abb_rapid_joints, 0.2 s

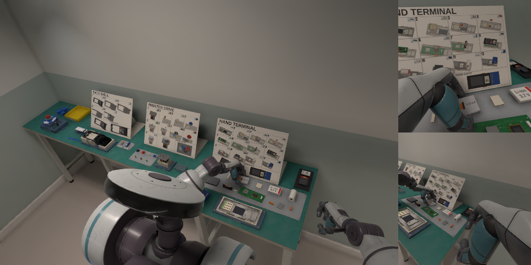R joints 72 95 -68 123 100 -23 7, 554 -377 176, 3 40 -92, 95 26 15, 14, tips 24 34 133, 26 82 135, 8 54 93. L joints 48 23 -29 102 28 -66 48, 764 57 23, 4 -47 -88, -100 -9 0, 33, tips 21 -21 153, 22 -95 155, 9 -54 93. Torso joints 475. Base. Camera -170 -356 1259, 63 44 -64, 47 -87 -13
T_ROB_R: MoveAbsJ [71.9,95.3,-67.9,123.1,99.6,-23.0,7.4], vmax, fine, tool0;
T_ROB_R: g_MoveTo 14.1;
T_ROB_R: Set_thumb [24.4,33.8,133.5];
T_ROB_R: Set_index [25.8,82.2,135.3];
T_ROB_R: Set_middle [8.4,54.5,92.9];
T_ROB_L: MoveAbsJ [47.8,23.4,-29.0,101.6,28.4,-65.6,48.1], vmax, fine, tool0;
T_ROB_L: g_MoveTo 33.5;
T_ROB_L: Set_thumb [21.3,-20.9,153.0];
T_ROB_L: Set_index [21.6,-95.3,154.6];
T_ROB_L: Set_middle [8.6,-54.2,92.7];
Set_torso [474.5];
Set_base [0.0,0.0,0.0];

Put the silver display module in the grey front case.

T_ROB_R: Set_thumb [24.4,34.1,133.5];
T_ROB_R: Set_index [25.7,81.5,135.3];
T_ROB_R: Set_middle [8.7,54.6,92.5];
T_ROB_L: MoveAbsJ [47.7,23.4,-29.0,101.6,28.3,-65.5,48.1], vmax, fine, tool0;
T_ROB_L: g_MoveTo 25.3;
T_ROB_L: Set_thumb [21.5,-26.5,153.0];
T_ROB_L: Set_index [22.2,-88.6,154.6];
T_ROB_L: Set_middle [8.6,-54.2,92.8];
Set_base [-0.1,0.0,0.0];
